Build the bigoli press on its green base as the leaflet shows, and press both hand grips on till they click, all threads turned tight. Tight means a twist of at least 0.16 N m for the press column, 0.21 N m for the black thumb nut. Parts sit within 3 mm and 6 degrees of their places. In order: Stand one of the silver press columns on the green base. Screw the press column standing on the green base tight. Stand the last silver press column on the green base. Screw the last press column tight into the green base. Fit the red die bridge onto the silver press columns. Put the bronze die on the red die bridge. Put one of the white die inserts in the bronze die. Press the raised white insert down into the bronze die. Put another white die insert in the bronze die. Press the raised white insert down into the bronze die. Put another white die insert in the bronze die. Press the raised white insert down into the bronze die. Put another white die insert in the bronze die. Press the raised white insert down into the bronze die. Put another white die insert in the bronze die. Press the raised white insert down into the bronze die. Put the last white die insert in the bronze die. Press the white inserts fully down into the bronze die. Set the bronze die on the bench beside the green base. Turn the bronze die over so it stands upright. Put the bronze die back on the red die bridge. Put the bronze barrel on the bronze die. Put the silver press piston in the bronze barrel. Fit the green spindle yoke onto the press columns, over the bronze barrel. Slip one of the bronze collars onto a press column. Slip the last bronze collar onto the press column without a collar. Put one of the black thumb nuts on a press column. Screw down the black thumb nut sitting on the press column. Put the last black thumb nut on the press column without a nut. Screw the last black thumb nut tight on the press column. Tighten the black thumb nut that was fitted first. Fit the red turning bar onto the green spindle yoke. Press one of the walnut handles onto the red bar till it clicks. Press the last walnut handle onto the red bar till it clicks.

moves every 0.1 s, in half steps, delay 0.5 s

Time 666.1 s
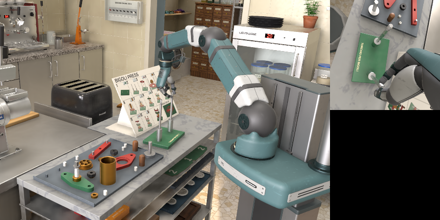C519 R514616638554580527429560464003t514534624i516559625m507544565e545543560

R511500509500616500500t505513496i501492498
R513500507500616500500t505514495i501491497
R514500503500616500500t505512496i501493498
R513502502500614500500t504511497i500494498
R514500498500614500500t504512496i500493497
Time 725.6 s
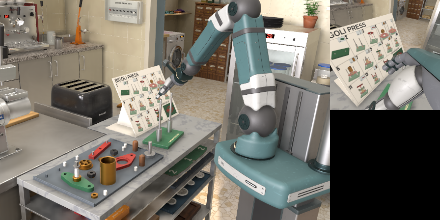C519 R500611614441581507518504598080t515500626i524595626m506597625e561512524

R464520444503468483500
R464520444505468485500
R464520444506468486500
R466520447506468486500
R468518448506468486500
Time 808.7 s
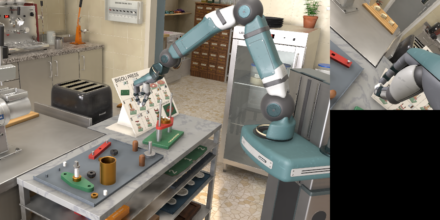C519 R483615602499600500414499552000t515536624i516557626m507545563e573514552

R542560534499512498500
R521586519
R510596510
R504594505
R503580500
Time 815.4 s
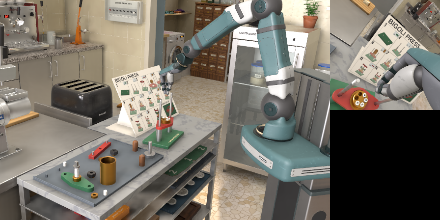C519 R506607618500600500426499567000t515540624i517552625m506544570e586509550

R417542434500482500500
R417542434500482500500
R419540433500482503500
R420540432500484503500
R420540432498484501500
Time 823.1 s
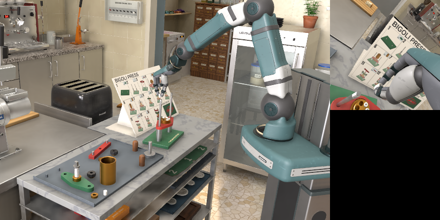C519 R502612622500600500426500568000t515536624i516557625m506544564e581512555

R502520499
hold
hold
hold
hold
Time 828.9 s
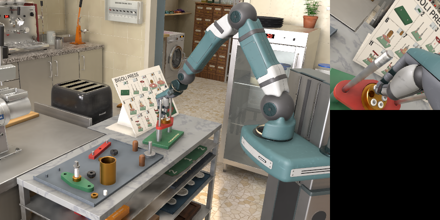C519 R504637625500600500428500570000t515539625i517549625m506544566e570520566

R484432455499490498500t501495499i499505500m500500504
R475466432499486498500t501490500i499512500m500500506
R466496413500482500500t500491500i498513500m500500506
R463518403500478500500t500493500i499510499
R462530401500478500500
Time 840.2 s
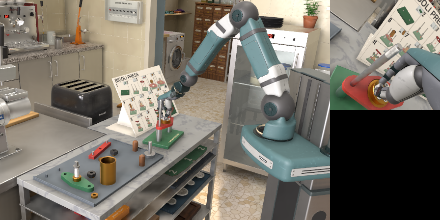C519 R506639621499600501428499569001t515535624i516557625m507545562e571519565

R500492500t500499500m500500505
Rm500498505
Rm499500507
Rt500504500i500496500m499500507
hold
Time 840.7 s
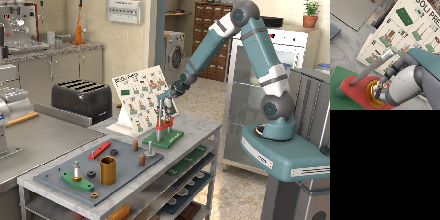C519 R507637621500600500428500569007t515532624i515562625m507545563e572518564

Rt500504500i500496500
Rt500504500i501496500
Ri501496500
Rt500504500i501496500
Rt500504500i500496500
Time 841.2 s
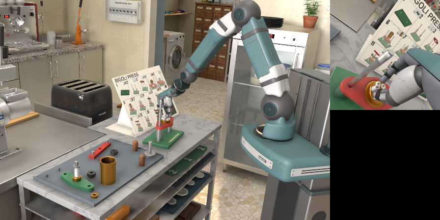C519 R507636621500600500428500569006t515531624i515562625m506543572e573517563

Rt500504500i500496500
R500502500t500504500i500496500
R500506500t500501499i500498499
R500510500t500506498i501493498m500500498
R502514499i501494498m500500497
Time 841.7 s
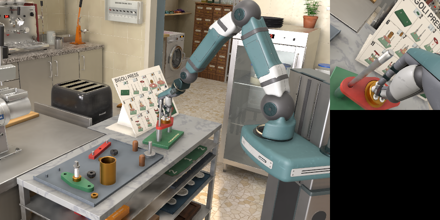C519 R507636621500600500428500569000t515537624i517556625m506544574e573517563

R503518498t500508498i501492498
R505524496m500500497
R505528496t501508497m500500497
R505532496t501509497i501492497m500500497
R505536496m500500497
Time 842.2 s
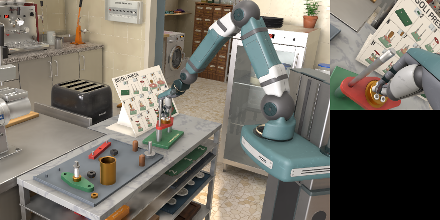C519 R506636621500600500428500569000t515540624i516552625m506544574e572518564

R505538496m501500497
R505536496m501500497
R505538496m500500497
Rm500500497
hold
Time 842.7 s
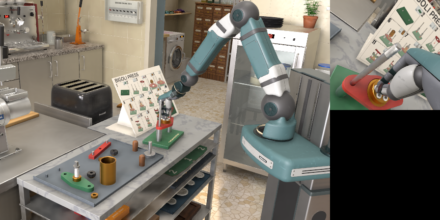C519 R507639621499600501428498569000t515541624i517551626m506544569e571519565

hold
R505524496m500501499
R505512496
R505500496
R509488496t501507498
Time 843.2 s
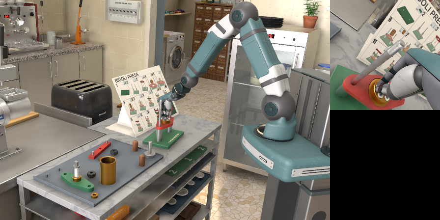C519 R507639621498600502428497569000t515542624i517552626m506544564e570519566

R514484495t501500499i501498499m500500503
R516488495500502500500t500488501i499512501m500499506
R512496496t500479500i498521500m500497509
Rt500480501i498521500m500499508
Rt500487500i499513499
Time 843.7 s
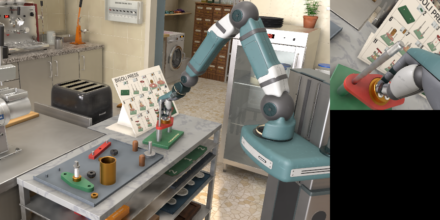C519 R507639621500600500428499569000t515542624i516552626m507545563e571519565

hold
Rm500501501
hold
hold
R500504500
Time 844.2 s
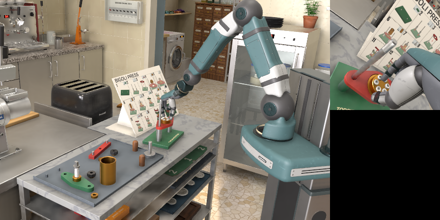C519 R510637620500600500428500570020t515522625i515572626m507543572e574517563

R500512500
R502520499
R505528496
R505534494499500498500
R507542492
R508544494i501500501
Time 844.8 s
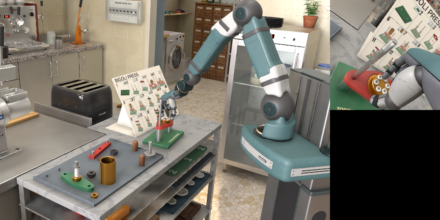C519 R510637620500600500428500570025t515519625i515574625m507544574e574517563

Ri501500502
hold
hold
R503528498i501500502
R502518499
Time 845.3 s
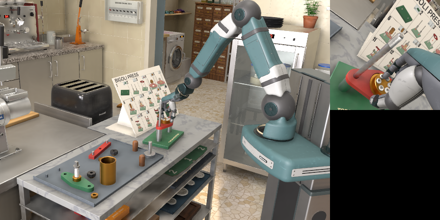C519 R510640620497600503428496570025t515519625i514574624m507544574e572518564

R500506500
R500496500
R504492495i501500501
R509492488
R511500484i500499499
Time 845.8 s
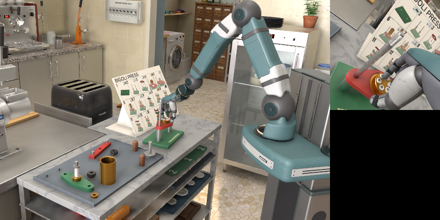C519 R510639619496600503429495570025t515519625i515575625m507544574e572518564

R508510487
R504520492
R505526494
R508534494
R508540494
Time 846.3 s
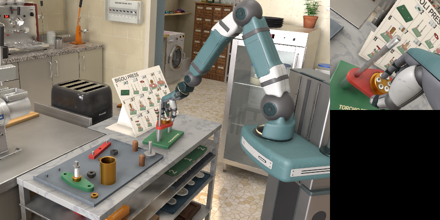C519 R511638618500600500428500570025t515519625i516575627m507544574e574517562

R506542495i500500501
R506540495494498492500
hold
hold
R506528498
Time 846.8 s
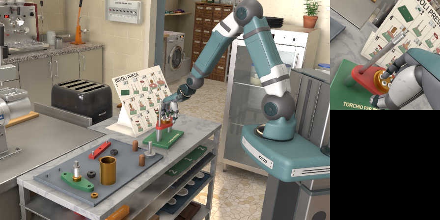C519 R512639616497600502428497570025t515519625i515575625m507544574e574517563

R504518499
R501506502i501499502
R502494503
R512492503495502496500i501499501
R522494503498504497500
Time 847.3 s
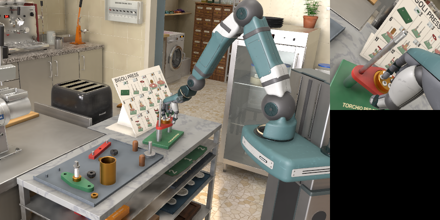C519 R512640616496600504428494569025t515519625i514575624m507544574e574517563

R522508499499504498500i500500499
R513524498
R506532498
R506542495i499501500
R508542494
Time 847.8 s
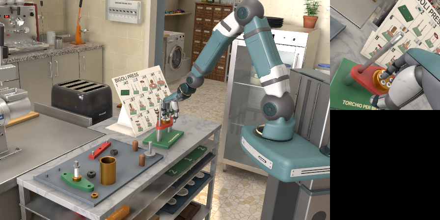C519 R513638617499600501428499570025t515519625i515574627m507544574e575516562

hold
hold
R504528499i500501502
R503516500
R501504502
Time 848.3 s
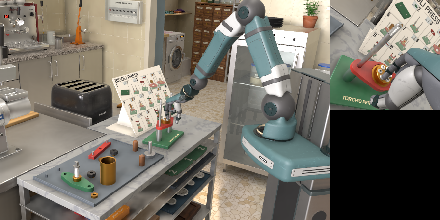C519 R516640617497600503430496571025t515519625i515573624m507544574e575516562

R501494504i501502502
R505492516496502495500
R511492524498506497500
R510508517i500499499
R506526505
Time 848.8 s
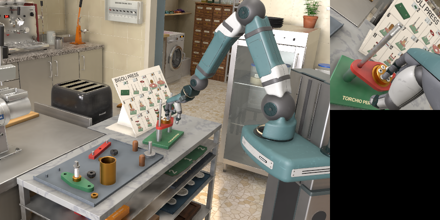C519 R516639616497600503430496571025t515519625i515574625m507544574e576516562

R505536496
R508542494i499500500
R508542494
hold
hold
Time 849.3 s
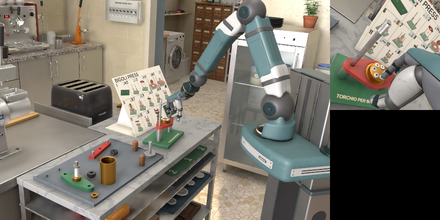C519 R517638620500600500431500573025t515519625i516575626m507544574e576516563

hold
R506528498i501499502
R504518499
R503506500
R500496503
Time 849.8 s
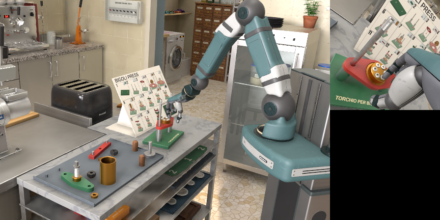C519 R517640620496600504431495573025t515519625i514575624m507544574e575516564

R494492509i501498500
R492492516
R491500514i500500499
R493512510500502500500
R496520505
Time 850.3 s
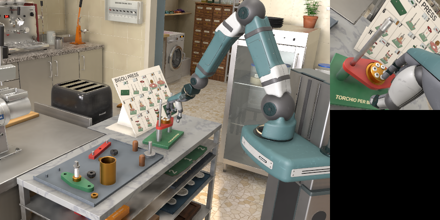C519 R517639620498600502431497573026t515519625i515575626m507544574e576516563

R502526499500500500500
R505530496i499505501
R506536495
R506536495i499507502
Ri499508502
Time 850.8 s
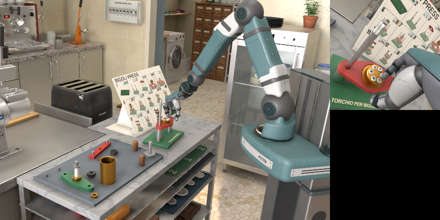C519 R516639623500600500432500573024t515519625i516572625m507544574e575517564

Ri499509503
Ri499510503
R505534496
R503526498i499511502
R501514502i499512502
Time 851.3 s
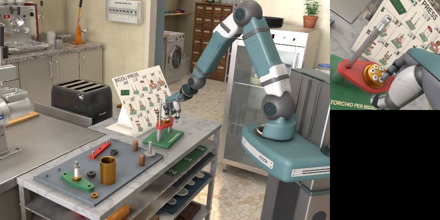C519 R515640623497600503432496573023t515519625i515570624m507544574e574518566

R498502504i499512502
R496492505i499512502
R484488505498498497500i499512501
R474492505499496498500i499511500
R480510500i500505500
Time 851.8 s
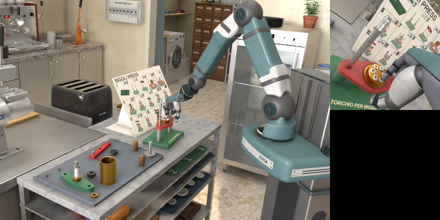C519 R516640622497600503432496573023t515519625i515571625m507544574e574517565

R494526495i500494499
R502532493i501491499
R506538491i501491499
R506538491i502489499
Ri502487500
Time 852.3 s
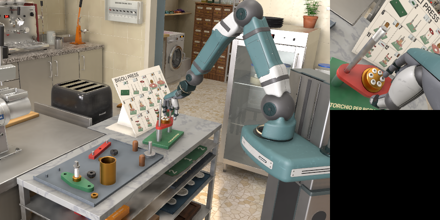C519 R513638623500600500430500572029t515519625i514582627m507544574e574517564

Ri503485500
R510534493i503484500
Ri503482500
Ri503481499
Ri503480499
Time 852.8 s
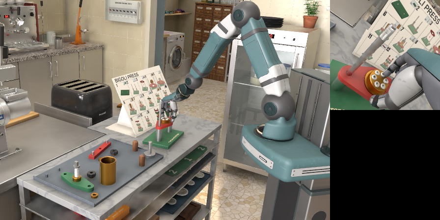C519 R511640623496600503430495572029t515519625i513583625m507544574e572519566

Ri503479499
Ri504478498
Ri504477498
R509536488i504477497
R507530490i503476497
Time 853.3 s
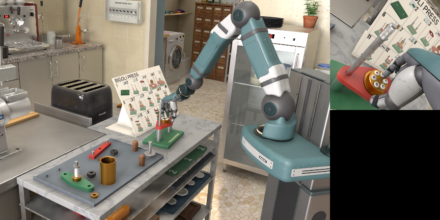C519 R511640623496600504430494572029t515519625i514581625m507544574e572519566

R507520490i503476496
R504508492i503478496
R502496493
R504490485494498495500i503480495
R505488469496496495500
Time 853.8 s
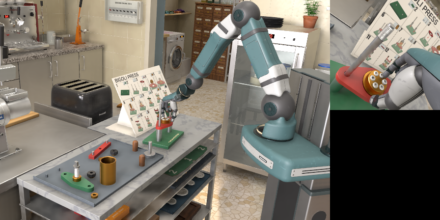C519 R511640624495600504431494572028t515519625i515579626m507544574e572519566

R506498458498494497500
R505514456498494497500
R505530459
R505542464
R507550465i506469494
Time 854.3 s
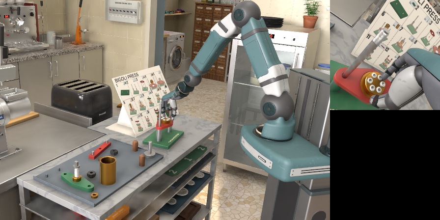C519 R511638624498600501430498572024t515519625i515573626m507544574e574518565

R504550465i507463494
R505544464i507459492
Ri508456491
R503540468489496488500i508453490
Ri508452490
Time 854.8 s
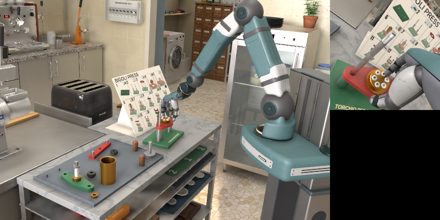C519 R513639620497600503429496570031t515519625i512587625m507544574e574517563

hold
R503540468
hold
Ri507453489
hold
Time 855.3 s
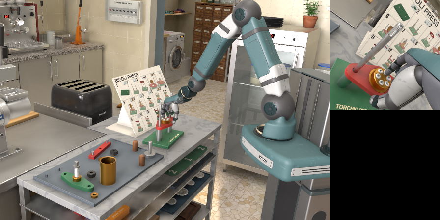C519 R513641620494600506429492570033t515519625i512589625m507544574e573517564

hold
hold
hold
hold
hold
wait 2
